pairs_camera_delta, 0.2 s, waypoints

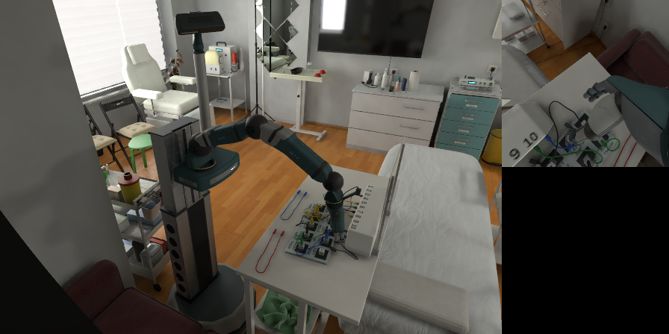R 364 249 1296, 35 45 82, -19 89 -41, 79, tips 15 1 124, 21 94 126, 4 96 125. Base. Camera 1915, -3 -87 -49

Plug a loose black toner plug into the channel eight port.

position x=-2 y=+19 z=+9 rotation rx=+0.5 ry=+1.6 rz=+1.2 grip=-21 thumb thumb_x=+0 thumb_y=+13 thumb_z=+0 index index_x=+0 index_y=-11 index_z=+0 middle middle_x=+0 middle_y=-12 middle_z=+0 | base forward=+0 left=+0 turn_left=+0.0
